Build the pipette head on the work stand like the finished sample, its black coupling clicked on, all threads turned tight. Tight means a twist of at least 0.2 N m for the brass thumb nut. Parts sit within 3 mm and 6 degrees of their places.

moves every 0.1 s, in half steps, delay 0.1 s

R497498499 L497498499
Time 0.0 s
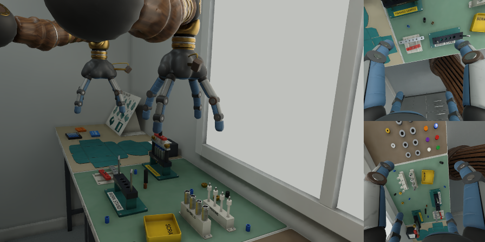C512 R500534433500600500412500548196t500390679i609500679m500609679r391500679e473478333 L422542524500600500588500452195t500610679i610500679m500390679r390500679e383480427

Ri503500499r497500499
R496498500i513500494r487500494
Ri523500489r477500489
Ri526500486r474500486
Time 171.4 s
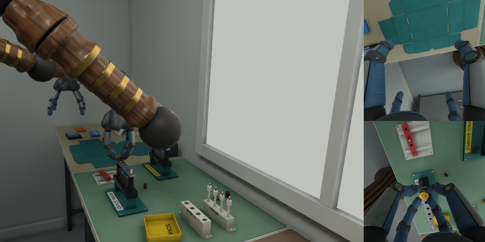C512 R443587512500600500588499452031t500474679i525500679m500524678r476500678e487538420 L348567631500600500588500452195t500610679i610500679m500390679r390500679e364508528

R498500496500416500500e538452513
R499498498500398500500
R499498498500396500500r500500501e540440518
R499498498499396503500
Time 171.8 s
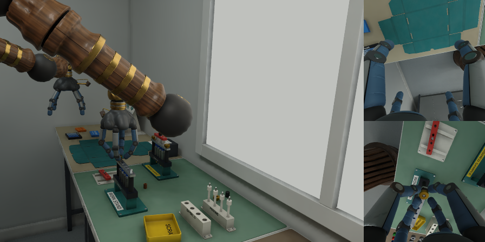C512 R443587512501600500599499512032t500475679i526500679m500526679r475500678e493530422 L348567631500600500588500452195t500610679i610500679m500390679r390500679e364508528

R499498498499396503500i499500499e529444518
R497498499501398502500
R499498498500398500500e522446521
R499498498498398501500
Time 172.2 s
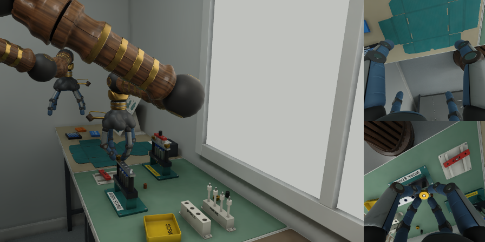C512 R443588512501600500553499585032t500475679i525500679m500526679r475500679e502514426 L348567631500600500588500452195t500610679i610500679m500390679r390500679e364508528

R497496499498400501500e517448521
R497498499500402500500
R499498498500402500500e512454519
R498498496498402501500
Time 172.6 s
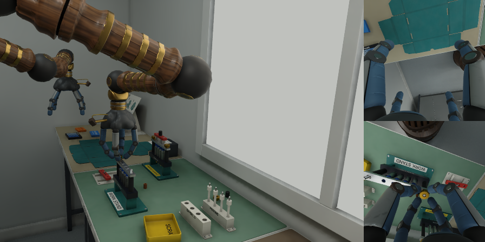C512 R443588512501600500489500599032t500475679i525500678m500526679r475500679e505506429 L348567631500600500588500452195t500610679i610500679m500390679r390500679e364508528

R499498498498402501500e509456518
R499498498501402502500
R499498498500402500500
R497498499500402500500e502460521
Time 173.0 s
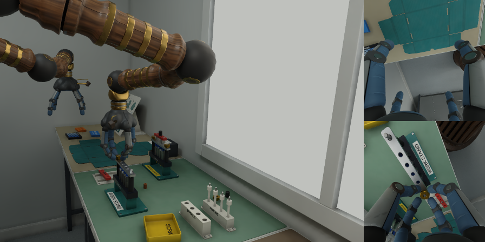C512 R443588512500600500424500565032t500475679i525500678m500526679r475500679e507496432 L348567631500600500588500452195t500610679i610500679m500390679r390500679e364508528

R497498499500402500500
R499498498500402500500m500498499r501500500
R499498498500402500500t500505500i496500500m500494499r505500500e499464520
R499498498500402500500m500494500
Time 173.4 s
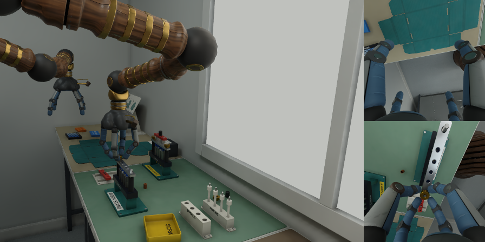C512 R443588512500600500400500495031t500475679i525500678m500525679r475500679e508488435 L348567631500600500588500452195t500610679i610500679m500390679r390500679e364508528

R499498498500420500500t500505500i496500500r506500500
R499498498500460500500t500505500i495500500m500501500r506500500
R499498498500490500500t500505500i500499500r506500499
Rt500502499i496500498m501493497r505500497
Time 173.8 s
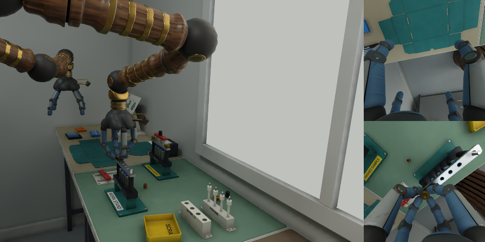C512 R443587512500600500413500451023t500481679i522500679m499523680r480500680e508482438 L348567631500600500588500452195t500610679i610500679m500390679r390500679e364508528

Rt500506496i489499494m501484493r512500493
Rt500508494i485500492m500481491r515500491
R498498496i486500493m500484492
R499498498500518500500
R499498498500556500500e497516499
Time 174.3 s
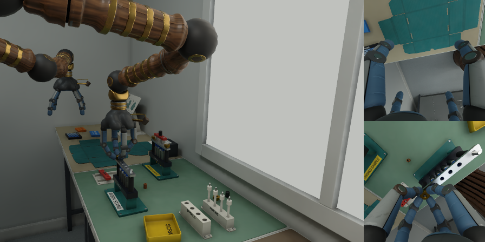C512 R443588512500600500413500451020t500481678i521500678m500520679r481500679e508483438 L348567631500600500588500452195t500610679i610500679m500390679r390500679e364508528

R499498498500584500500t500509495i486501492
R499498498500594500500t500510495i485502492m499483492r516500491
R499498498500596500500t500512494i482502490m499481490r518500489e496534491
R498498496499596498500t500512493m499480489r519500488
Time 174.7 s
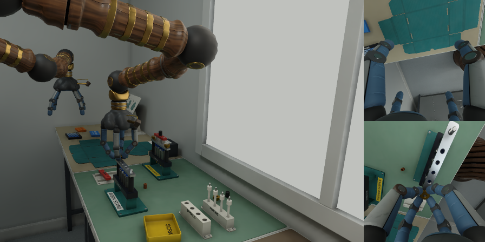C512 R443588512500600500400500504020t500481678i521499678m500520679r481500679e508488435 L348567631500600500588500452195t500610679i610500679m500390679r390500679e364508528

R499498498499598498500r519500489
R497498499502600499500
R497496499502600499500e491540489
R497496499500600500500
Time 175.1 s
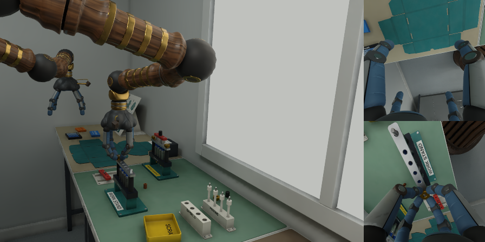C512 R443588512500600500430500571020t500481678i521499678m501520679r482500678e507497432 L348567631500600500588500452195t500610679i610500679m500390679r390500679e364508528

R497498499500600500500i481504489m497481489e488542492
R497496499500600500500
R497496499502600499500i481506490m495481490r518497490
R497496499501600497500e481546490
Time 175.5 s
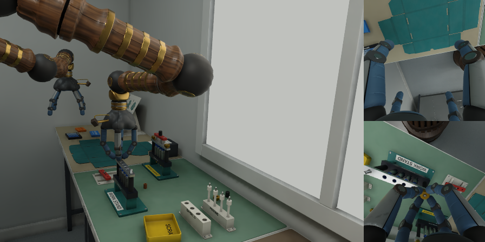C512 R443588512500600500498500600020t500481678i521497678m503520679r482502678e505506429 L348567631500600500588500452195t500610679i610500679m500390679r390500679e364508528

R497496499499600498500i481510489m491481490r518494490
R498496501500602500500i482513490r518491490e477546492
R498498501502604499500
R500498500502606499500i485514491m488483490r519485489e472552490
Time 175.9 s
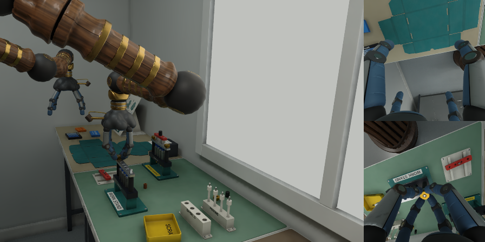C512 R443587512500600500567500574019t500481678i519495677m505519679r482507679e501517425 L348567631500600500588500452195t500610679i610500679m500390679r390500679e364507528

R499498498500606500500i485510491m486485491r519482488
R498498496500582500500
R495498493499540498500t501516492i489501494m489488493
Rt501516491i491496495m493488493r518484489
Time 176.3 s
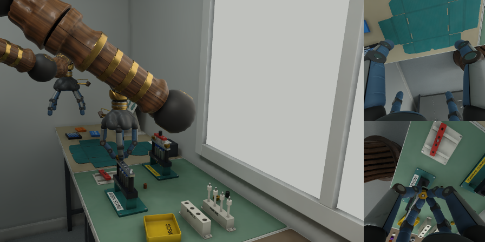C512 R443587512500600499599500510020t500478679i516507676m499517677r482506678e495528422 L348567631500600500588500452195t500610679i610500679m500390679r390500679e364508528

Rt501517491i491495496m496489494
hold
Rt500509496i495498498m498494498r509496496
Rt500499500i499500500m499500500r501500500
Ri500500499m500501500r499500500
Rt500498499i501500499m499501499r498499499
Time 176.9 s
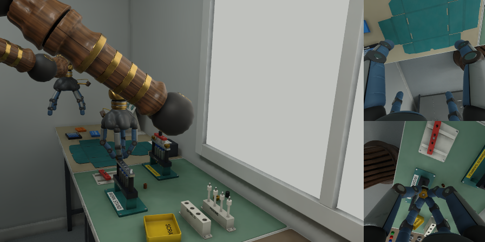C512 R443587512501600500600499505022t500476680i517507677m498518678r482507679e494529422 L348567631500600500588500452195t500610679i610500679m500390679r390500679e364508528

Rt500498499i502500499m499502499r498498499
Rt500497500i503500500m499502499r498498500
Ri507496501m500506500r494496500
Rt500499500i508494503m501507501r493495501
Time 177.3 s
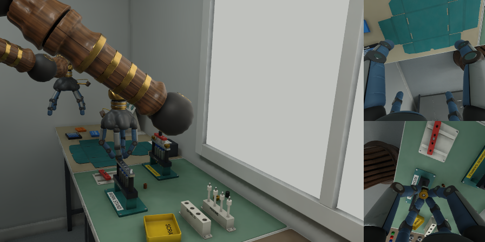C512 R443587512501600499600499505027t500474679i519508676m498520678r479507678e494529422 L348567631500600500588500452195t500610679i610500679m500390679r390500679e364508528

Ri506494502m502506501r494494500
Rr497497501
R502488499500498500500i501498501m501501501
R507466497500496500500r501500501e513480505
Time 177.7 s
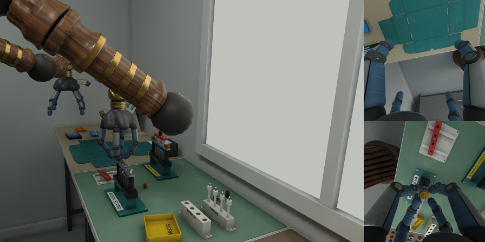C512 R443587512501600499600499506034t500473679i526501678m500527678r473500678e494529422 L348567631500600500588500452195t500610679i610500679m500390679r390500679e364508528

R526456496500488500500t500498500i502499501m500502500r499500500e523468499
R553460493500476500500e533462486
R572474490500468500500e537460474
R582490488501464502500i501500500e534464467
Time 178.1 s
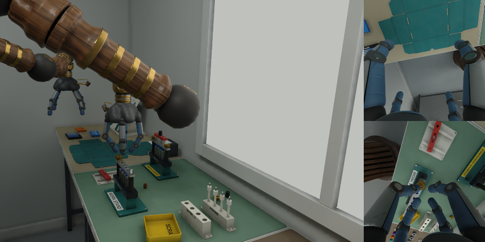C512 R451579511501600500598499519037t500471679i528500679m500528679r472500679e501521419 L348567631500600500588500452195t500610679i610500679m500390679r390500679e364508528

R586502489500462500500e530468466
R587508491500462500500e527470470
R584512489500462500500e523472471
R584516489500462500500e520472475
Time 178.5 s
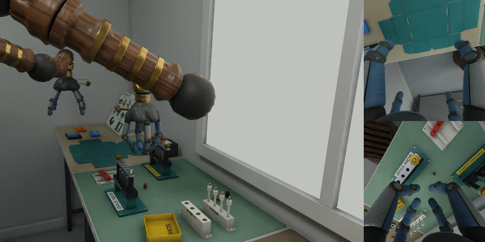C512 R468580510500600500590500543038t500471679i529500679m500529679r472500679e506516412 L348567631500600500588500452195t500610679i610500679m500390679r390500679e364508528

R582518490500462500500
R584518489499462498500
R584522489501462497500
R584522489502462499500e512480487
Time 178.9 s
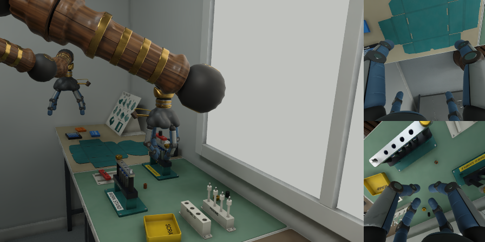C512 R487584508500600499574500568038t500471679i529500679m500529679r472500679e510510406 L348567631500600500588500452195t500610679i610500679m500390679r390500679e364508528

R582524490500462500500e510480492
R582526490500462500500e507482497
R582530490501462497500
R584532489501462497500
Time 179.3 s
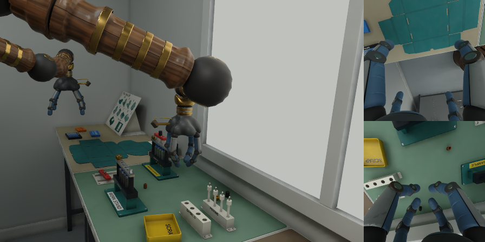C512 R506590506499600500551501586038t500471679i529500679m500529679r472500679e513506402 L348567631500600500588500452195t500610679i610500679m500390679r390500679e364508528

R582538490500462500500
R582546490500462500500
R578556490501464497500e495506524
R572570490501466497500e489514531
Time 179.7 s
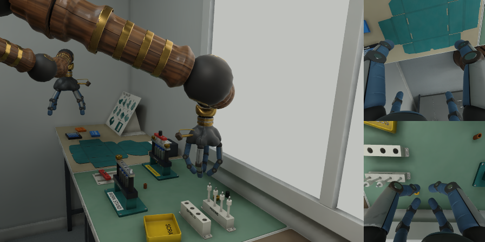C512 R526599504499600499524501597038t500471679i529500679m500529679r472500679e513506403 L348567631500600500588500452195t500610679i610500679m500390679r390500679e364508528

R555572493501474497500e483522533
R531564496501486497500
R510542498501494497500
R499518498
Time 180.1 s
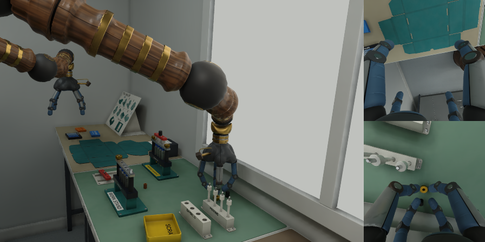C512 R539615503499600500505500600038t500471679i529500679m500529679r472500679e510510408 L348567631500600500588500452195t500610679i610500679m500390679r390500679e364508528

hold
hold
hold
hold
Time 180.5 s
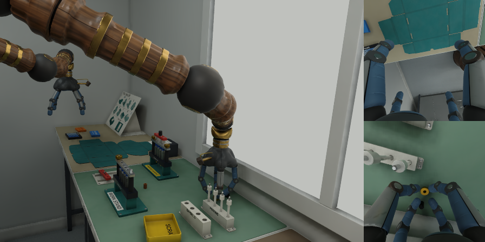C512 R539617503500600500504500600038t500471679i529500679m500529679r472500679e509511408 L348567631500600500588500452195t500610679i610500679m500390679r390500679e364508528

hold
hold
R496496500
hold
R496496500
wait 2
R497516499
